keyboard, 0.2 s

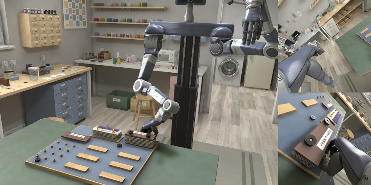R 68 639 1207, 0 100 0, -96 0 27, 5, tips 17 33 106, 18 61 107, 6 44 65, -10 41 58, -21 40 53. L 462 71 1058, 0 100 0, 36 0 93, 96, tips 15 12 123, 21 -106 124, 4 -106 125, -13 -107 122, -28 -104 102. Base. Camera 1482, 1 29 96, 100 -3 0

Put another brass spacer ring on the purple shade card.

R> a1 r23 x5 middle 0 1 -2 little 0 1 -2
